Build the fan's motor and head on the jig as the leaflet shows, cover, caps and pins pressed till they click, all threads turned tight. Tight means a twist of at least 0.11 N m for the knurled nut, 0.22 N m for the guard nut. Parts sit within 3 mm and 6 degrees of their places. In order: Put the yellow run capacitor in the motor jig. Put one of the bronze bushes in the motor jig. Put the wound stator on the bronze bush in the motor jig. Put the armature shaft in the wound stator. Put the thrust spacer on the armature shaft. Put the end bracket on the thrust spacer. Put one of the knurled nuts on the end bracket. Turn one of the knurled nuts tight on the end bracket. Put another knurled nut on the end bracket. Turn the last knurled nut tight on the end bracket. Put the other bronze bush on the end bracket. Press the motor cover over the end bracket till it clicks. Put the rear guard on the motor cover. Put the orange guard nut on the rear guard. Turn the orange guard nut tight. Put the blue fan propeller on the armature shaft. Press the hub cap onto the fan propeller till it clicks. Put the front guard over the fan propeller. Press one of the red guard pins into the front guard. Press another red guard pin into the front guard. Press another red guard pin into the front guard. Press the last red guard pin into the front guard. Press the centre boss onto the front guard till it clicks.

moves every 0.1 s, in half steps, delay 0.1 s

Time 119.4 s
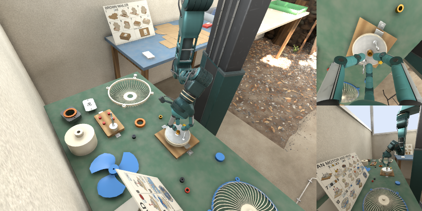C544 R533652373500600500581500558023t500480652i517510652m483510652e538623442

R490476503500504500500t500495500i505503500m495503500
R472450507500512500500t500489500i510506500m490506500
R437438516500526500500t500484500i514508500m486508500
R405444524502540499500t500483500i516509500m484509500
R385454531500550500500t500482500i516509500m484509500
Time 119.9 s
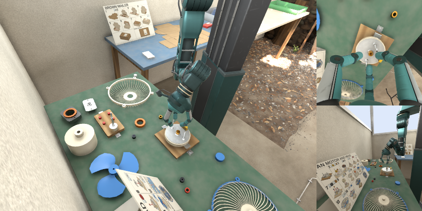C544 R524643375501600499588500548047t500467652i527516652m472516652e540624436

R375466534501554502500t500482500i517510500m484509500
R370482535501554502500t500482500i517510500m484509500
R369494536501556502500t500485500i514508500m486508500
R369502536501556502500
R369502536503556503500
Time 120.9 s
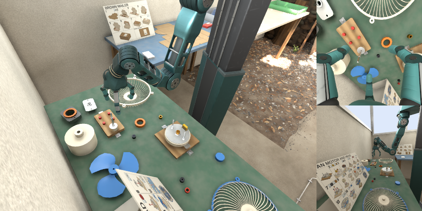C544 R459636393502600499589498454105t500439652i553530653m447530652e513618414

R369486536503556503500
R370486535501554502500
R378488531501552502500
R401490525501542502500
R430492519500530503500
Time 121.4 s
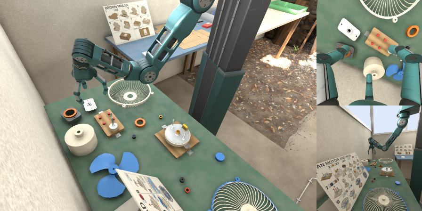C544 R427632401502600500558499418105t500439652i553530653m447530652e488603410

R464496509500516503500
hold
R500500500
hold
R500502500
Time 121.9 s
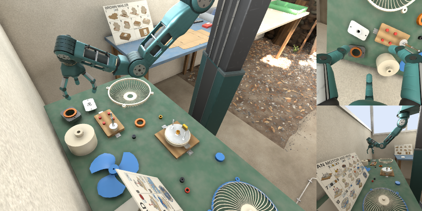C544 R420631403501600500550499413105t500439652i553530653m447530652e484600410

R500508500e502508499
R500522500e502520499
R500536500e502534499
R500548500e503542500
R499550498e503546500
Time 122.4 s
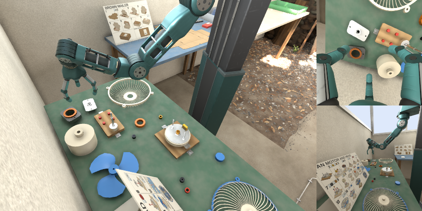C544 R420637403501600500550500413105t500439652i553530653m447530652e485606411

R499548498e502546499
R500544500e500546500
R500544500e500544500
R500544500e500544500
R500544500e500544500
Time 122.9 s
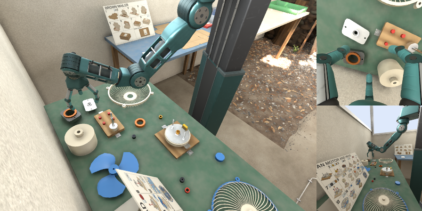C544 R420650403501600500550500413105t500439652i553530653m447530652e485618411

R500542500e500544500
R500542500e500544500
R500542500e500544500
R500538500e499542498
R500526500e496536498
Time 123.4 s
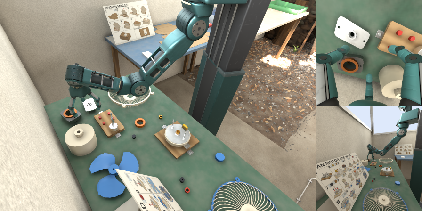C544 R420661403501600500550500413105t500439652i553530653m447530652e485629411

hold
hold
hold
hold
hold
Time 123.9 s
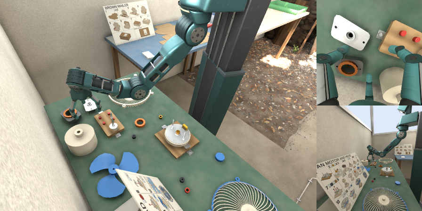C544 R420663403500600500550500413105t500439652i553530653m447530652e484632410

R480498501500504500500
R456496500500510500500
R430494501501516502500
R419496500501520502500
R428498500501518502500
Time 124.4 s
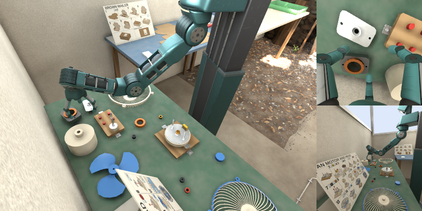C544 R410662403500600500542500409106t500439652i553530653m447530652e475620409

R449500501498512501500
R472502500498506501500
R490500500
hold
hold
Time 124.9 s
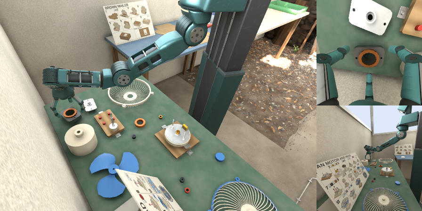C544 R400662403500600500535500406106t500439652i553530653m447530652e469611408

hold
R500510500
R501522502
R501530502
R500532500
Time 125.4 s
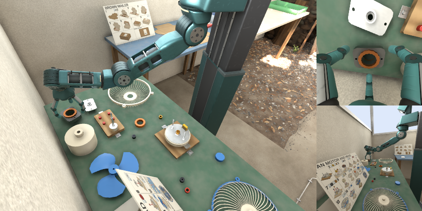C544 R401665403500600500535500406106t500439652i553530653m447530652e469612408

R500530500
R500526500
R500516500
hold
hold
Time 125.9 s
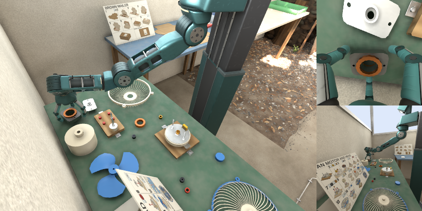C544 R400671403500600500535500406106t500439652i553530653m447530652e469612408

hold
Rt500508500i496498500m505497500
hold
Ri496498500
Rt500501500i496498500m505497500
Rt500495500i496498500m505497500
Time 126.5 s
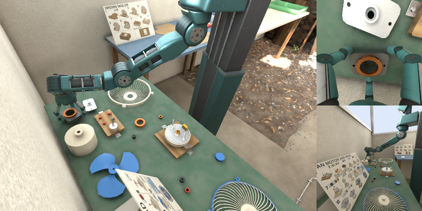C544 R400671403500600500535500406093t500445652i548528652m453527652e469612408

Ri496498500
Ri496498500m500500501
Rt500506500i494496500m506496500
Rt500519499i480488497m521488497
Rt500529496i467481491m534480490
Rt500528494i464479488m538478487
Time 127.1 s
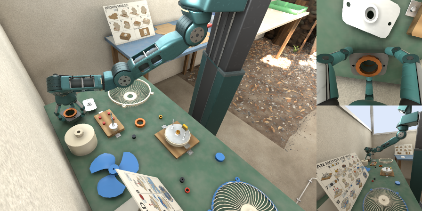C544 R401671403500600500535500406087t500448652i544525652m454526653e469613408

Rt500526495
Rt500524495i467481489m538478488
Ri468482489
Ri468483489
Ri468484490
Ri468484490
R500498500i468485490
R500494500i468485490
R506486498i467485490m540478488
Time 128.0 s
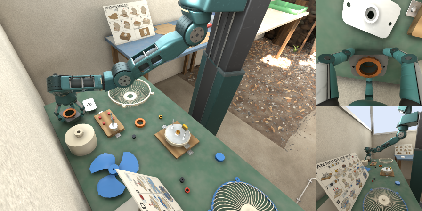C544 R401671403500600500535500406084t500452652i541523652m452528652e469613408

R519474495i467486490m540478488
R536460491501498502500t500521495i468487489m540478487
R555446485i468487489m540478487
R564450483500496500500i467488490m541478488
R558464485i467489490m541478488
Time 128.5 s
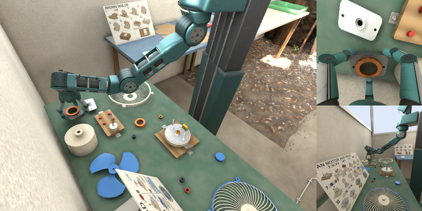C544 R412661400500600501537501407083t500453652i540523652m451528653e477622407

R541482490i467489490m541478488
Rt499520496i467490490m541478488
Rt499519496i467490490m541478488
Ri467490490m541478488
Rt499519496i467491490m541478487
